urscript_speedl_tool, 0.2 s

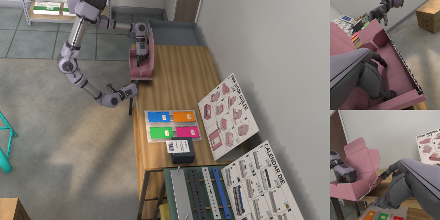R -35 1190 1278, 12 45 88, 89 -45 11, 33, tips 15 13 125, 23 79 126, 5 44 75, -11 40 66, -27 38 60. L -15 1222 1548, -1 100 0, -22 -1 98, 45, tips 15 -6 124, 24 -87 126, 5 -43 74, -11 -40 66, -27 -38 59. Base. Camera 2039, 10 73 67, 99 -14 0

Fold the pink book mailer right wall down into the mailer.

speedl(in_tool([0.046, 0.053, -0.001, 0.44, -0.13, -0.88]), a=5) # right
rq_move(167) # right
set_thumb([0.000, 0.000, 0.000]) # right
set_index([0.000, 0.000, 0.000]) # right
set_middle([0.000, 0.000, 0.000]) # right
set_ring([0.000, 0.000, 0.000]) # right
set_little([0.000, 0.000, 0.000]) # right
speedl(in_tool([0.000, 0.000, 0.000, 0.00, 0.00, 0.00]), a=5) # left
rq_move(132) # left
set_thumb([0.000, 0.000, 0.000]) # left
set_index([0.000, 0.000, 0.000]) # left
set_middle([0.000, 0.000, 0.000]) # left
set_ring([0.000, 0.000, 0.000]) # left
set_little([0.000, 0.000, 0.000]) # left
set_base([0.000, 0.000, 0.00])
